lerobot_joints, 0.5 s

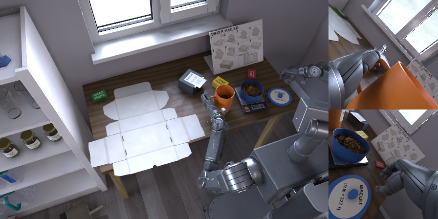R joints 113 79 -121 98 100 -37 -11, 542 -389 118, 13 5 -99, 90 40 14, 27, tips 13 20 104, 18 59 105, 4 59 106, -11 59 102, -23 61 92. L joints 15 10 -33 103 -42 -36 144, 601 32 101, 73 -69 0, -69 -73 1, 0, tips 54 -81 67, 19 -67 88, 4 -70 93, -11 -66 89, -27 -57 77. Torso joints 604. Base. Camera -175 559 1261, 55 -16 -82, -33 -94 -3
{"right_j1.pos": 113.1, "right_j2.pos": 79.2, "right_j3.pos": -120.8, "right_j4.pos": 98.1, "right_j5.pos": 100.5, "right_j6.pos": -36.8, "right_j7.pos": -10.7, "right_grip.pos": 33, "right_thumb_x.pos": 12.7, "right_thumb_y.pos": 19.6, "right_thumb_z.pos": 104.5, "right_index_x.pos": 17.7, "right_index_y.pos": 59.2, "right_index_z.pos": 105.1, "right_middle_x.pos": 3.6, "right_middle_y.pos": 58.7, "right_middle_z.pos": 105.6, "right_ring_x.pos": -10.9, "right_ring_y.pos": 59.2, "right_ring_z.pos": 102.5, "right_little_x.pos": -23.3, "right_little_y.pos": 60.6, "right_little_z.pos": 91.7, "left_j1.pos": 15.1, "left_j2.pos": 9.6, "left_j3.pos": -33.1, "left_j4.pos": 103.4, "left_j5.pos": -42.1, "left_j6.pos": -36.2, "left_j7.pos": 144.0, "left_grip.pos": 0, "left_thumb_x.pos": 54.0, "left_thumb_y.pos": -80.5, "left_thumb_z.pos": 66.9, "left_index_x.pos": 19.4, "left_index_y.pos": -67.4, "left_index_z.pos": 88.0, "left_middle_x.pos": 4.2, "left_middle_y.pos": -70.2, "left_middle_z.pos": 92.9, "left_ring_x.pos": -10.9, "left_ring_y.pos": -65.8, "left_ring_z.pos": 88.8, "left_little_x.pos": -26.7, "left_little_y.pos": -57.5, "left_little_z.pos": 76.7, "t1.pos": 603.9, "forward.pos": 0.0, "left.pos": 0.0, "turn_left.pos": 0.0}

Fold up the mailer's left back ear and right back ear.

{"right_j1.pos": 113.2, "right_j2.pos": 79.2, "right_j3.pos": -120.8, "right_j4.pos": 98.2, "right_j5.pos": 100.4, "right_j6.pos": -36.9, "right_j7.pos": -10.6, "right_grip.pos": 34, "right_thumb_x.pos": 12.7, "right_thumb_y.pos": 19.7, "right_thumb_z.pos": 104.5, "right_index_x.pos": 17.5, "right_index_y.pos": 59.4, "right_index_z.pos": 105.0, "right_middle_x.pos": 2.9, "right_middle_y.pos": 59.3, "right_middle_z.pos": 106.2, "right_ring_x.pos": -11.0, "right_ring_y.pos": 58.4, "right_ring_z.pos": 102.5, "right_little_x.pos": -23.1, "right_little_y.pos": 60.4, "right_little_z.pos": 92.1, "left_j1.pos": 17.3, "left_j2.pos": 16.3, "left_j3.pos": -30.9, "left_j4.pos": 105.4, "left_j5.pos": -33.6, "left_j6.pos": -35.8, "left_j7.pos": 142.5, "left_grip.pos": 0, "left_thumb_x.pos": 53.8, "left_thumb_y.pos": -80.3, "left_thumb_z.pos": 66.6, "left_index_x.pos": 19.4, "left_index_y.pos": -67.8, "left_index_z.pos": 87.7, "left_middle_x.pos": 4.2, "left_middle_y.pos": -70.4, "left_middle_z.pos": 93.0, "left_ring_x.pos": -10.7, "left_ring_y.pos": -65.7, "left_ring_z.pos": 88.7, "left_little_x.pos": -26.8, "left_little_y.pos": -57.6, "left_little_z.pos": 76.8, "t1.pos": 603.3, "forward.pos": 0.0, "left.pos": 0.0, "turn_left.pos": 0.0}
